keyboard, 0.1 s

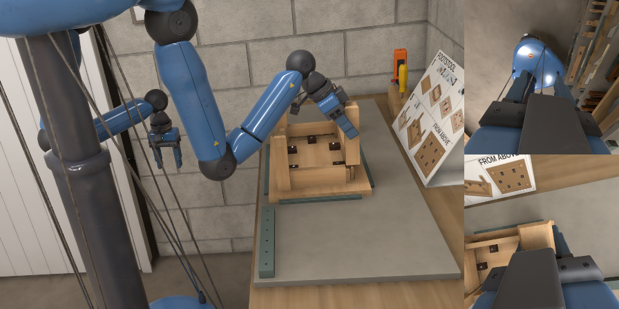R 243 550 1173, 53 85 -5, -9 -1 -100, 40. L -305 714 1427, 0 100 0, 98 0 -18, 56. Base. Camera 753, -6 44 89, 99 13 0

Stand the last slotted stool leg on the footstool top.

R> d1 x10
